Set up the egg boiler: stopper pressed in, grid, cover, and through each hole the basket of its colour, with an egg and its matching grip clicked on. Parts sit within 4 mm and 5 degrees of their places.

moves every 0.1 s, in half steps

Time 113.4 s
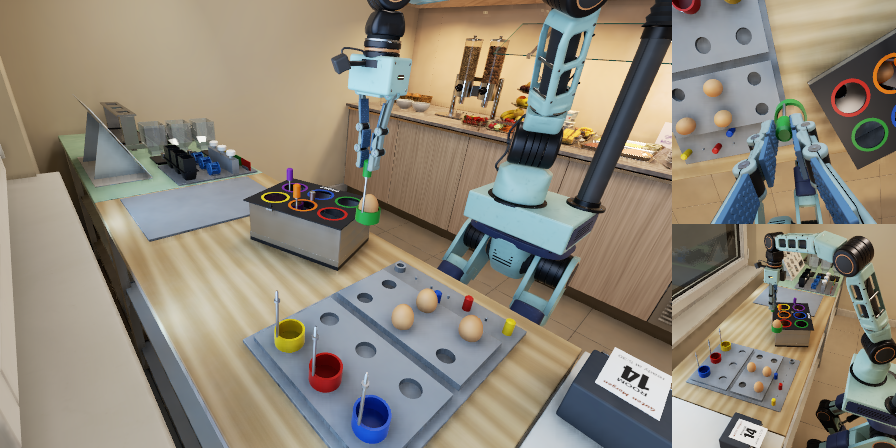C527 R519547419500600500429500570016e605467436

R483466586500494500500
R485466587500494500500
R486466586502492501500
R484470585502492501500
R485478583503494499500
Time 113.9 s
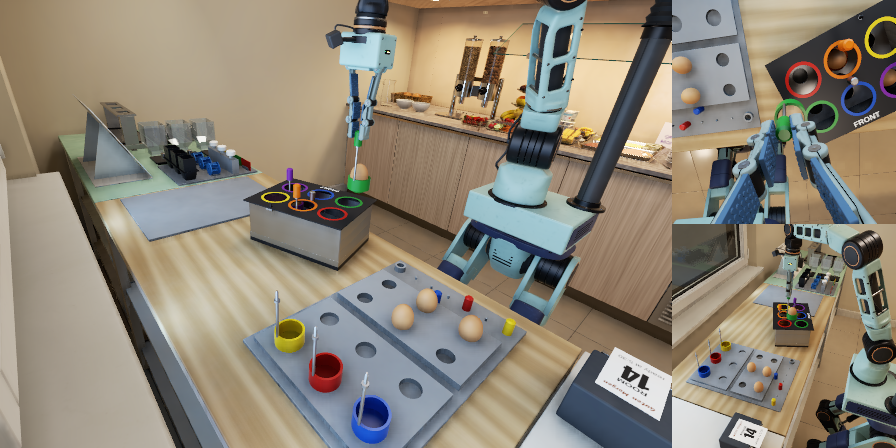C527 R515538443500600499424500565016e603464445

R487496572501494498500
R490514560e485504505
R493534545502496501500e488504500
R494548532e489504498
R495550518e490504496
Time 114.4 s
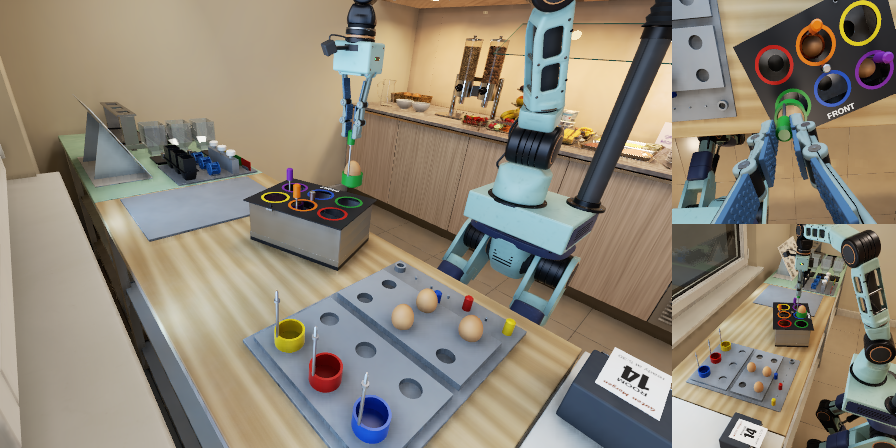C527 R512542457500600499421501562016e599465447

R496544510e492504495
R499530502e494504494
R500518500
hold
hold
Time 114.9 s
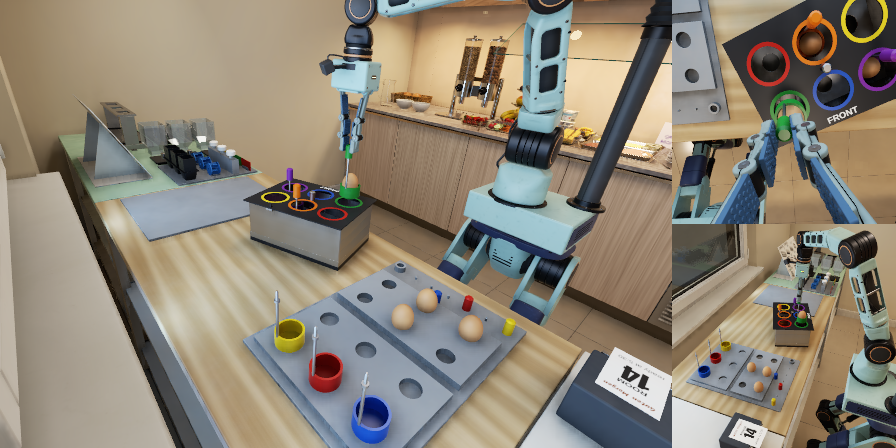C527 R512551459500600500422500562016e597465446

hold
R499510502498498499500
R499526502
R497546501
R498560499
